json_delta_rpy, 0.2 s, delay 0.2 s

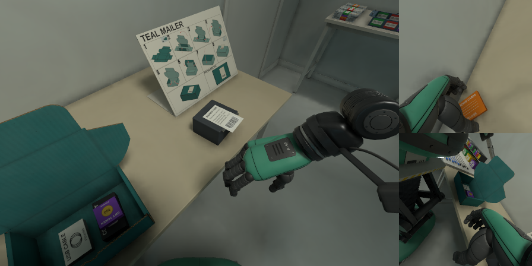R 289 -111 927, -1 2 -100, -5 100 2, 67, tips 15 5 125, 21 88 125, 4 88 125, -13 88 122, -27 86 110. L 394 751 827, 1 7 -100, -98 -20 -3, 79, tips 15 1 125, 21 -94 125, 4 -93 125, -13 -94 122, -28 -95 107. Base. Head 0 42. Camera 142 0 1278, 64 0 -77, 0 -100 0

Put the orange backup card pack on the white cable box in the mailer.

{"left": {"position": {"x": 0.6, "y": 0.1, "z": -12.3}}}
